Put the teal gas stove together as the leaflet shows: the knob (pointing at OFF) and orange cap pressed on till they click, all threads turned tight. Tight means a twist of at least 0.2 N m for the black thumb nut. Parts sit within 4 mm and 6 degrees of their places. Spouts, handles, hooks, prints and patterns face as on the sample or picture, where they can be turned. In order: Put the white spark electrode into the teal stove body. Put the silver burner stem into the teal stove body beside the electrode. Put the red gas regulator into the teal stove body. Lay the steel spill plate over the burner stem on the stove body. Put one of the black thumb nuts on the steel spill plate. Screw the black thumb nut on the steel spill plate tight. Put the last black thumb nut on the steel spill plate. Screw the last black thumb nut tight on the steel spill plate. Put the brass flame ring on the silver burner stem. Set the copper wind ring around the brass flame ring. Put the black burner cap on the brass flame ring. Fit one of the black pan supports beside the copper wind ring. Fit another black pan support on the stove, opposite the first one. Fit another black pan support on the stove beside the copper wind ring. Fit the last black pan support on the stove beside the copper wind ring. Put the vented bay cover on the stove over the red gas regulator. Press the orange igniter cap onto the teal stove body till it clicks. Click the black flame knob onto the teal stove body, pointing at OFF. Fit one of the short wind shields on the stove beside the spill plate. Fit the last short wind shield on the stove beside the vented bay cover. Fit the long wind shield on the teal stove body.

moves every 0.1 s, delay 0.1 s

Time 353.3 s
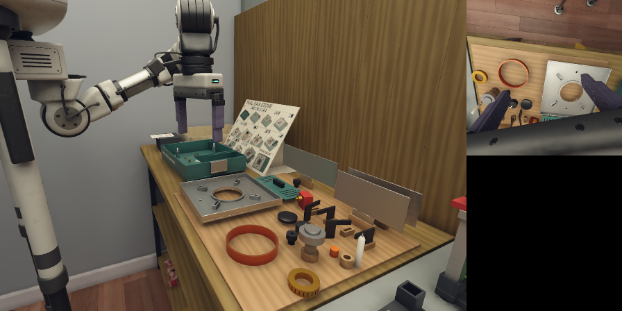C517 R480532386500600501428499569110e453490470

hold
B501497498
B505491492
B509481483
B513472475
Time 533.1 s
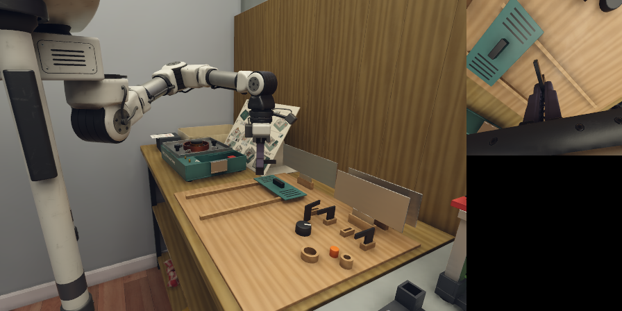C517 R517563429501600499493499400004e446500486

R460495551501503500500
R460495551500503500500
R460495551
R461496551500502501500
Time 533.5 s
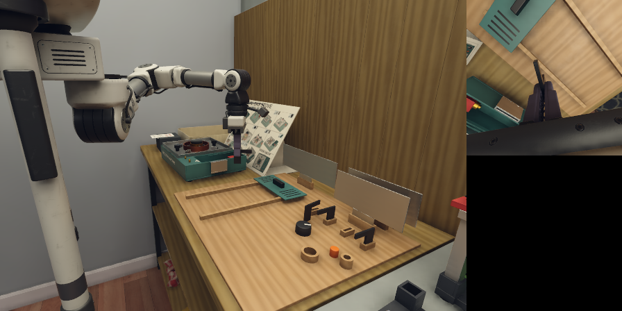C517 R501561450500600500488500401004e419502491

R461495551501503501500e444503492
R461495551501503500500e447502488
R460495551501502500500
R460496551501502500500
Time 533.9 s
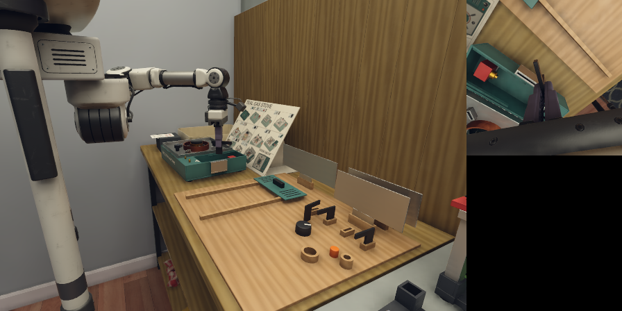C517 R485559471500600499485499401004e396504488

R460496551500503501500
R460496551500503501500
R460495551501503500500
R460495551501503500500
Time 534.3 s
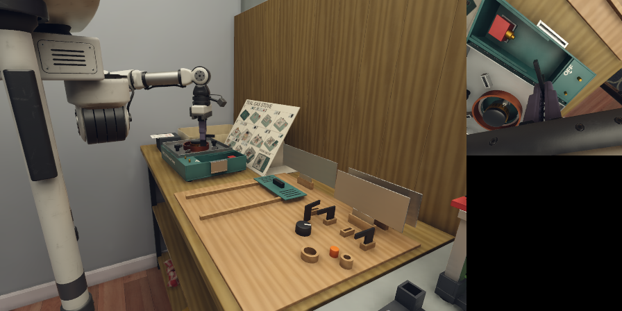C517 R468557492499600499481499402004e379507482

R461496550
R461496551501502501500
R461496551501503501500
R461497549501503500500
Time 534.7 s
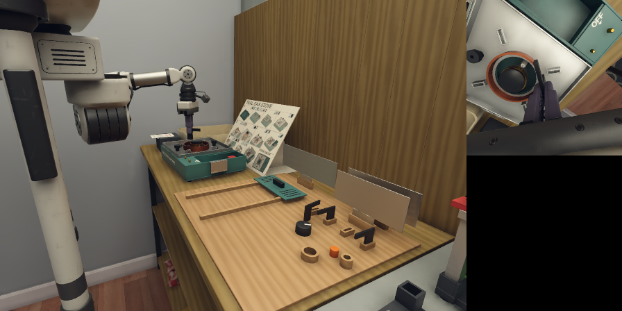C517 R452555512500600500478500402004e370510477

R466506542500502500500
R474515533500502500500
R486521519
R496519507
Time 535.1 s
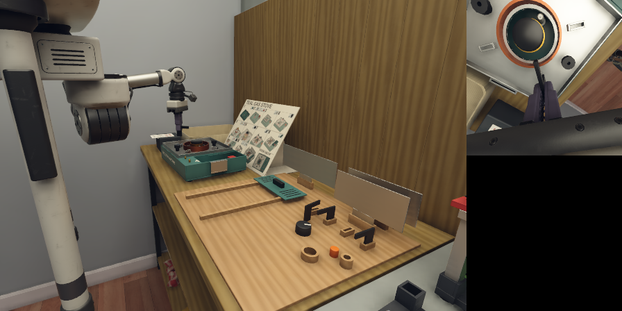C517 R438557530500600499475499403004e367512476

R500513500501500501500
hold
hold
hold
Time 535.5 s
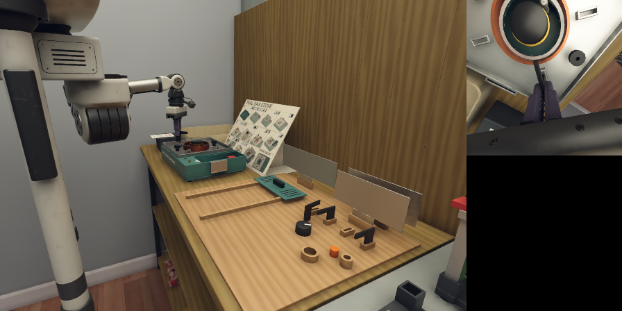C517 R437563532499600500474500403004e367515476

R500504500
R500509500500501499500
R500511500
R500509500
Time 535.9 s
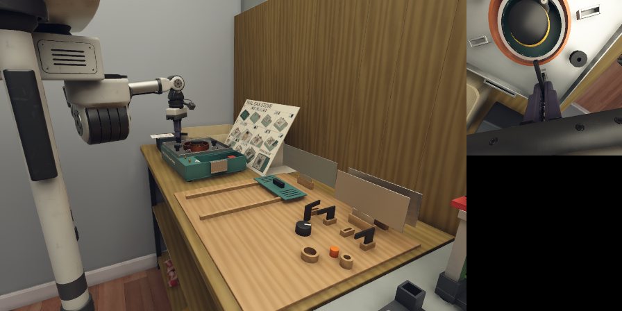C517 R437565532500600500473500404004e366516476

R500505500
hold
R500500500
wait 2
R500503499
R500505499
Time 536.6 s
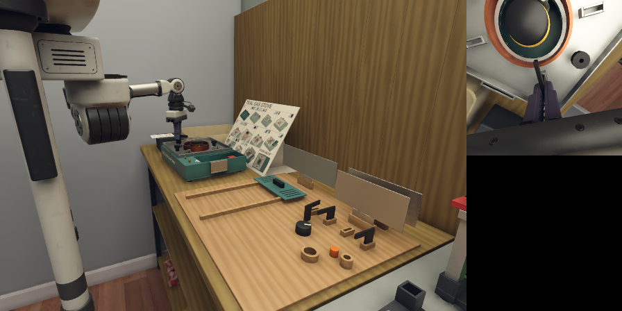C517 R437567532500600500473500404004e366517476

R500507500
R500506500500500501511
R500504500
R500501500500500500500
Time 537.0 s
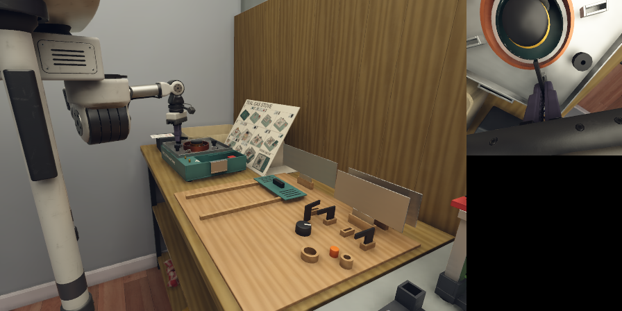C517 R437569532500600500473500404004e366518476

hold
R500501500
hold
hold
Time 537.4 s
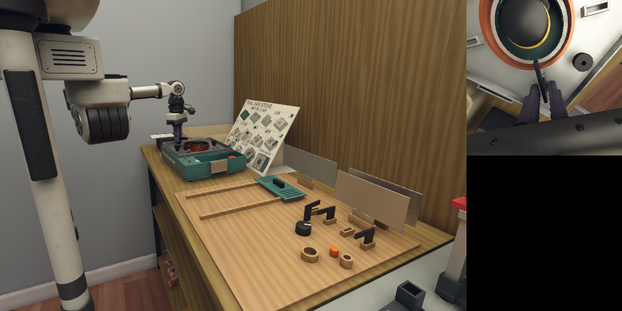C517 R437569532500600500473500404015e366519476

hold
hold
hold
hold
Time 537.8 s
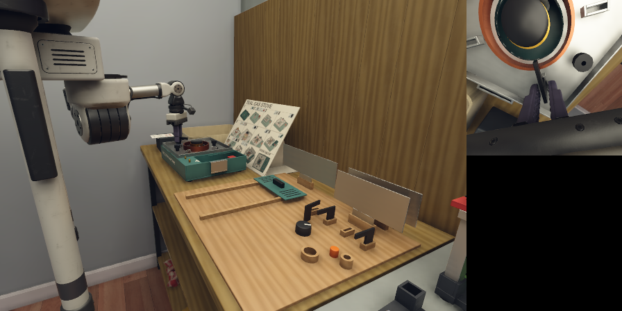C517 R437570531500600500473500404015e366519476

R500491500
R501481499
R506468495500499500500
R513463487500498500504
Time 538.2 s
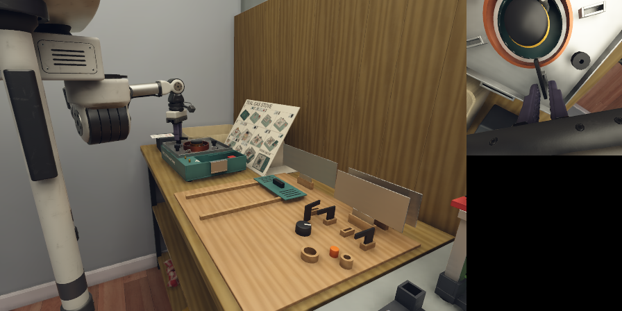C517 R437566531499600500473500404015e366517476

R526473473500496500500
R537489460500494500500
R544500452499493500500e512498508
R545502451499492500500
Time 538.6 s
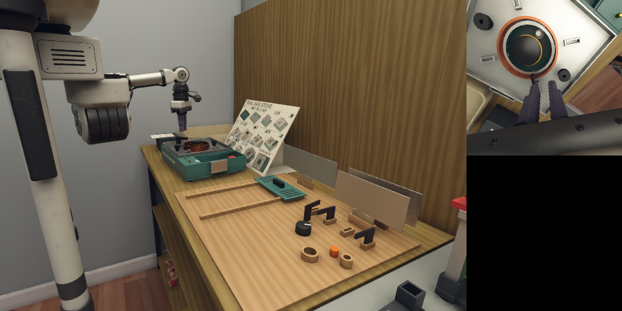C517 R447556521499600501479501402015e369510477

R545503451499493500500
R545503452500493500500
R545503452500493499500
R544503452499492499500
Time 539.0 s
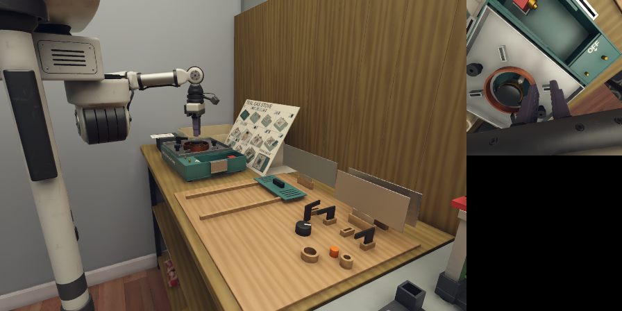C517 R465557502499600501489500401019e377508482

R544504452499493499500
R545504452499493500500
R545503452499493500500
R545503452500492500500
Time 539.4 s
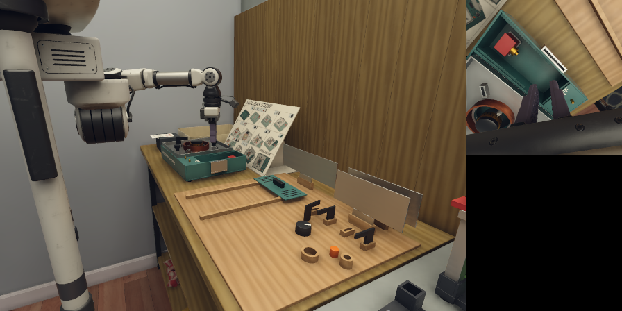C517 R483558482499600500499500400019e393504487

R544503452500492500500
R544503452499493500500
R544503452499493499500
R544504452500493499500
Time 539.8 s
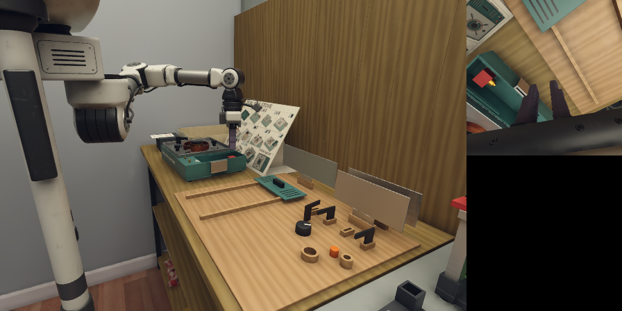C517 R501560462499600500510500400019e415500490

R544504452500493500500
R545503452500493500500
R545504452499493499500
R544504452500493499500
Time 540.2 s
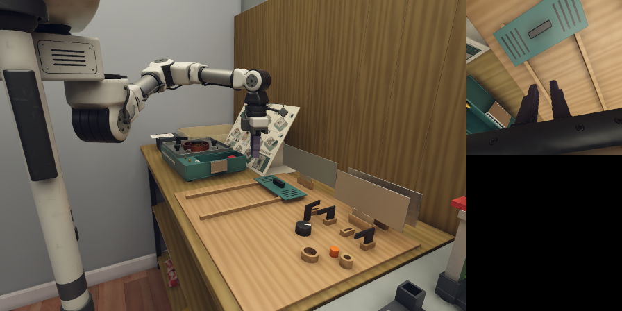C517 R519561443499600500520500402019e441497487

R544503452500493500500e558503476
R544503452500492500500
R544504452500492499500
R544504452500493499500
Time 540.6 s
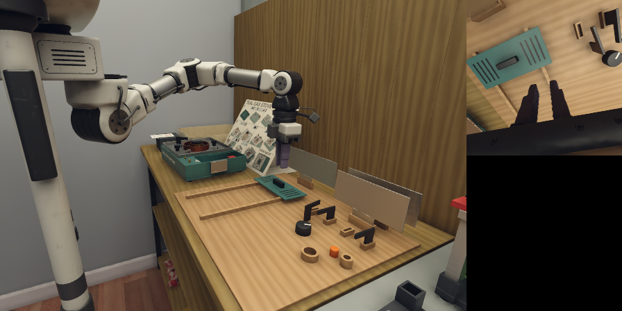C517 R537562423499600500530500405019e465497477

R544504452500493499500
R543506454500493500500
R537513461500494500500
R529520469500496499500
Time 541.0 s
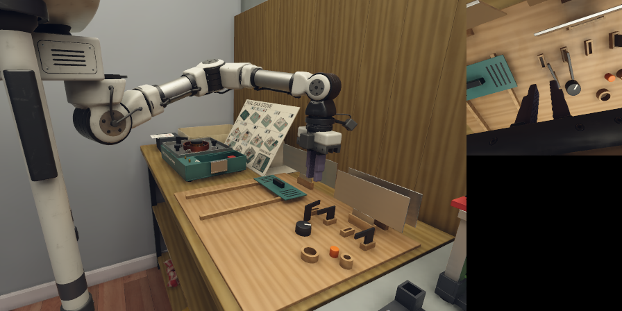C517 R555564403500600500540500408019e485500461

R516523483500498499500
R506521494
R501513501
hold
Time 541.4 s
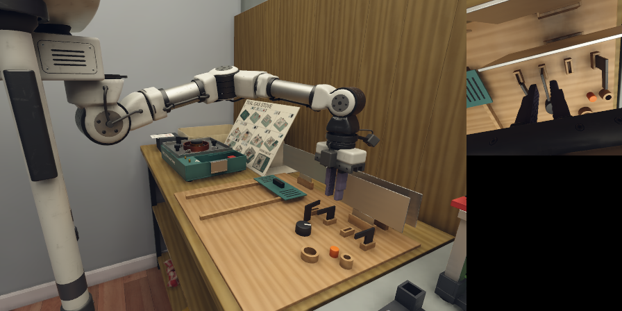C517 R563572395500600500543500410019e494505452

hold
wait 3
R500500501
hold
hold
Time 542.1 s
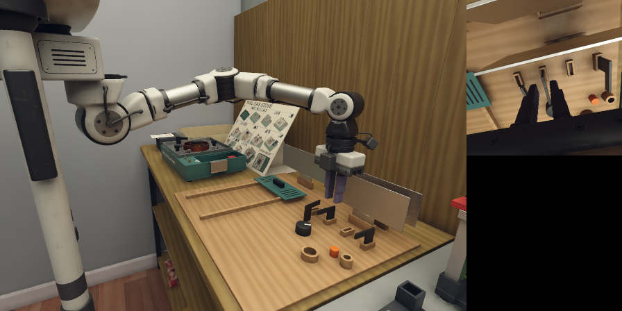C517 R563573395500600500543500410019e493505452

hold
R499506500500499500500
R498512499
R498517499
R499518500
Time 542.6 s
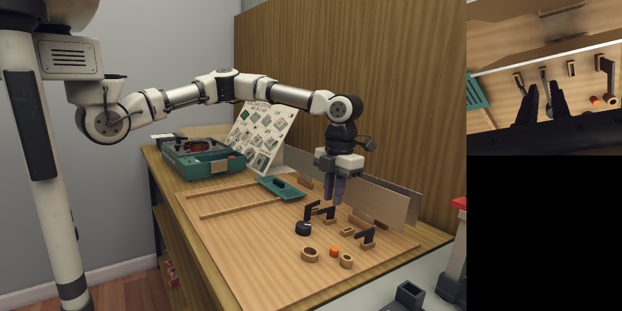C517 R563576395500600500544500410019e494506453

R500517500
R500514500
R499509500
hold
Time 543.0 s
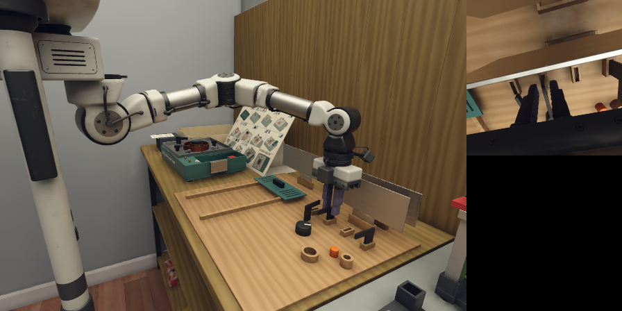C517 R562582395500600500544500410019e494510453

R500500500
R501499500500500500481
hold
hold
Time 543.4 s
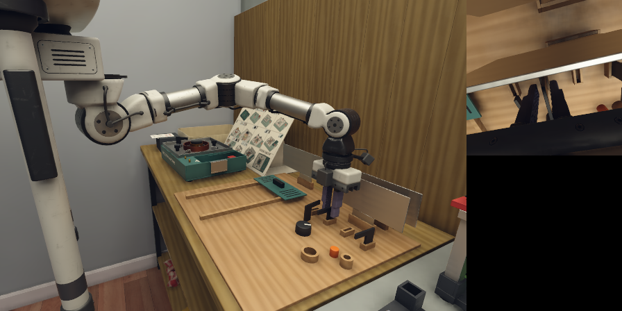C517 R562583395500600500544500410019e494510453

hold
hold
hold
hold
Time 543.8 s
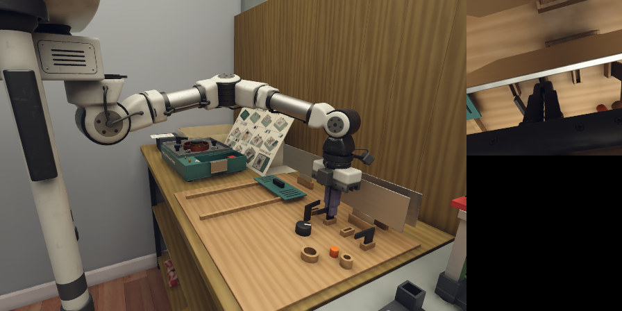C517 R562583395500600500544500410004e494510453

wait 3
R500492500
R500482501
R498467503
R494460509500501500500
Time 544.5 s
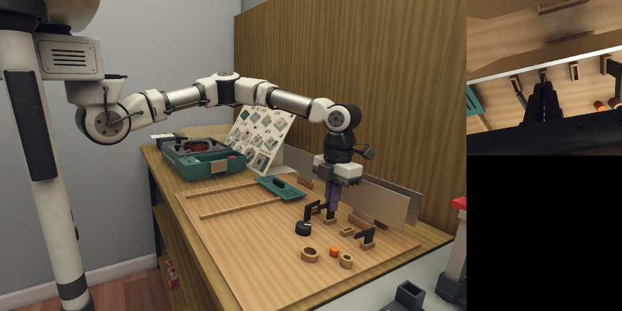C517 R562579395500600500544500410004e494508453

R484464524500504500500
R474477540500507501500
R467488550500508501500
R465492552500509500500
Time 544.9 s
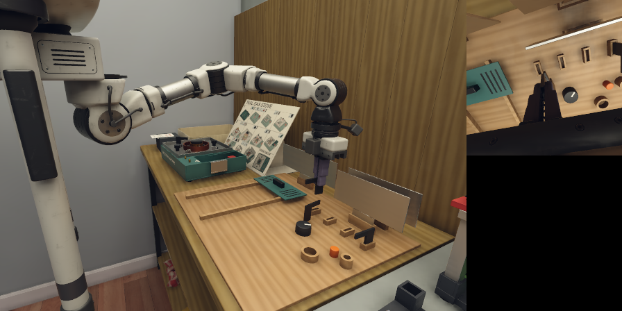C517 R555566407500600500538500407004e486501460

R465494552500509500500
R465494552500509501500
R465495553500508501500
R465494553500508500500e450503528
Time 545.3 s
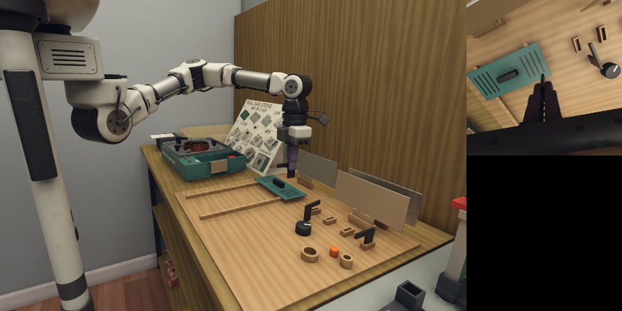C517 R540564428500600500526500403004e467498476

R465494553500509500500e449504525
R465494552500509501500
R465495552500509501500
R465495552500508500500
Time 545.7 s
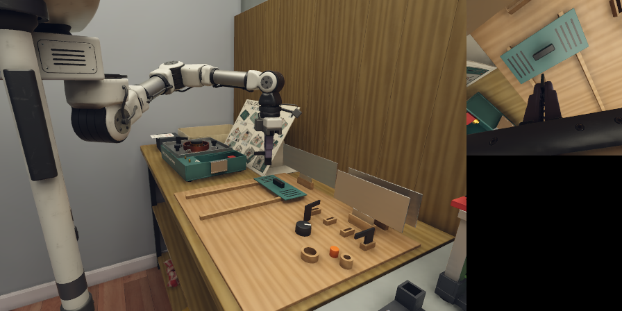C517 R526561449500600500514500401004e446499486

R465494553500508500500
R465494553500509500500
R466495553501509501500
R466495553501508501500
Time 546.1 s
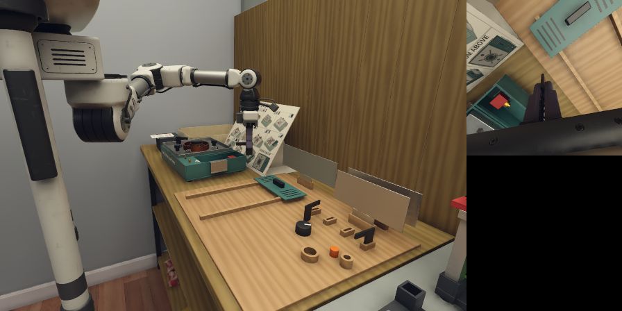C517 R512559471500600499501499400004e426501491

R465494552500508500500
R464495552500509500500
R464495553501509500500
R465495553501509500500
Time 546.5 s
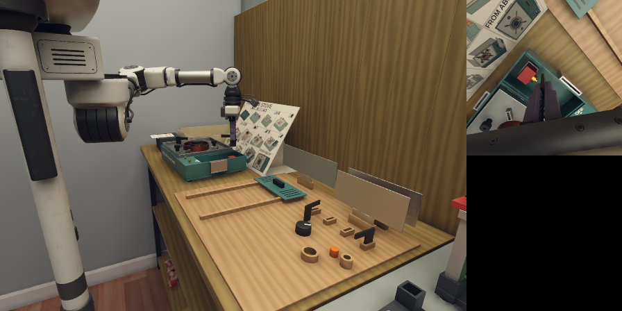C517 R497557492499600500489500401004e409503491

R466494552500509501500
R466496551500508501500
R471505544501507500500
R477515534501505500500
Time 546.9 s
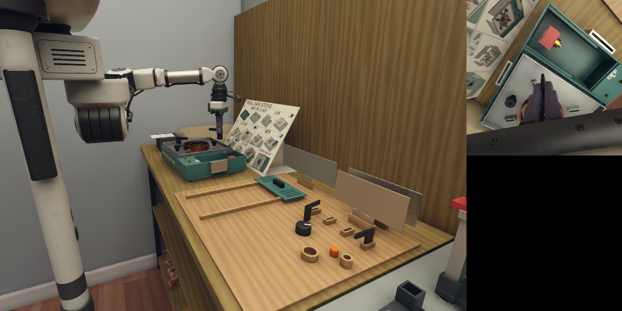C517 R483555513499600500478499403004e398505489

R488520518501503500500
R496520506
R500512500
hold
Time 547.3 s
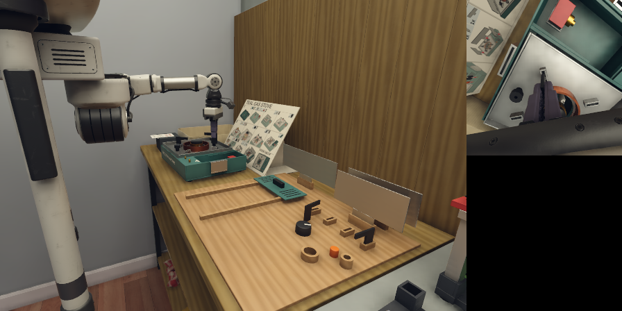C517 R479563520499600501474500403004e394509489

R500500500
hold
R500501500
R500504500
R500507499
R500508499499501501500
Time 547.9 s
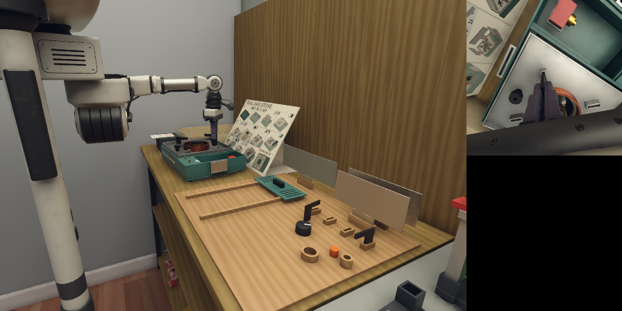C517 R479564520499600501474500403004e394510489

R500507500
R500504500500500500500
hold
R500500500
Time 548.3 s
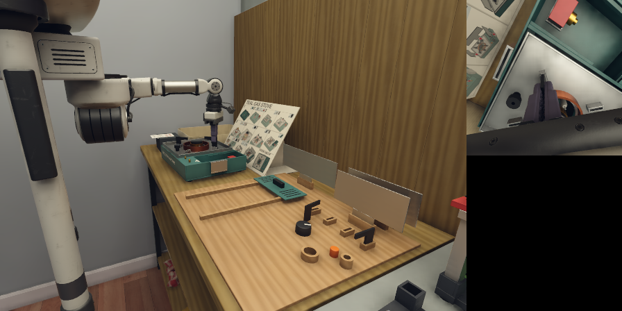C517 R479567520498600500473500404004e395511489

hold
hold
R500502500
R500505500
R500507500
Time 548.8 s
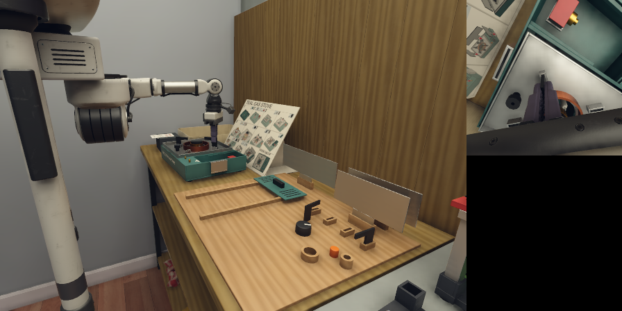C517 R479567520499600500474500404004e394511489

R500507500500500500511
hold
hold
hold
